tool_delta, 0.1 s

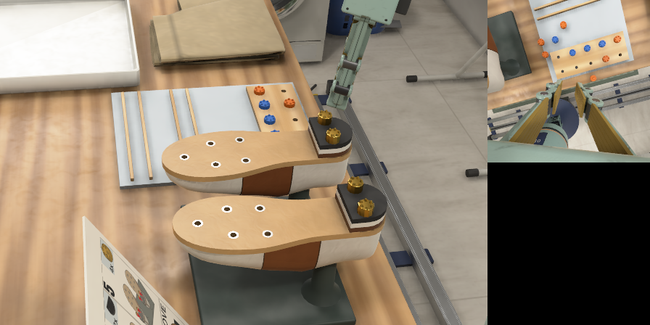R 204 740 1154, -16 99 -2, 23 6 97, 33. Base. Camera 1737, 3 62 79, 100 -5 0

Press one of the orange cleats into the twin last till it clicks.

R503549535496502489500 B500500500
